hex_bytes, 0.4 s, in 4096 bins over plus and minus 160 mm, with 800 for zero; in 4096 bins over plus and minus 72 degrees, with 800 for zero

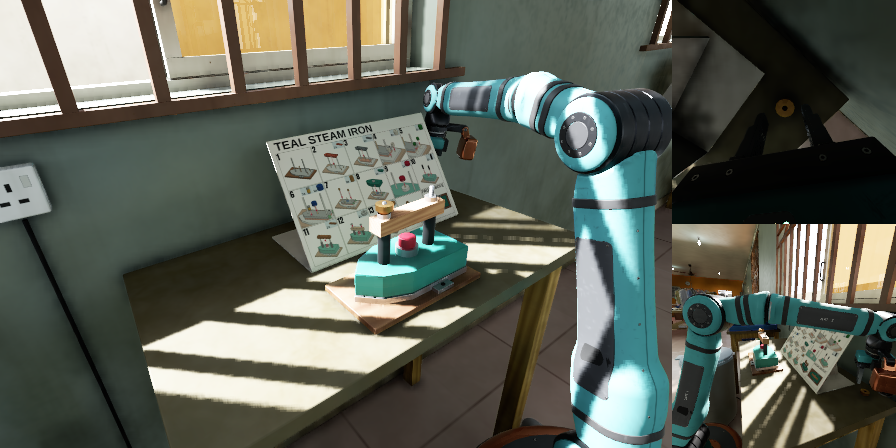R 264 387 1113, -14 99 1, 7 0 100, 47. Camera 448, -2 44 90, 100 5 0

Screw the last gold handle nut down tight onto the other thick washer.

7CA7FA985800800800918
